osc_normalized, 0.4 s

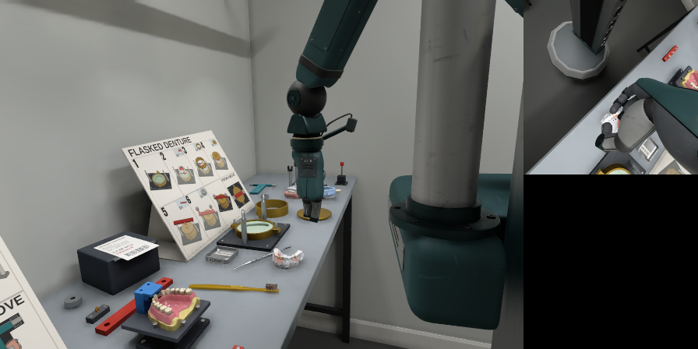R 311 331 129, 61 1 -79, -79 1 -61, 11, tips 17 28 106, 18 64 108, 6 43 75. Base. Camera -388 248 364, 94 27 -22, 27 -96 -4

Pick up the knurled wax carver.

[-0.027, 0.215, -0.043, -0.223, 0.164, 0.384, 0.85, 0.003, 0.020, -0.010, 0.004, -0.033, -0.013, 0.001, 0.002, -0.012, 0.000, 0.000, 0.000]
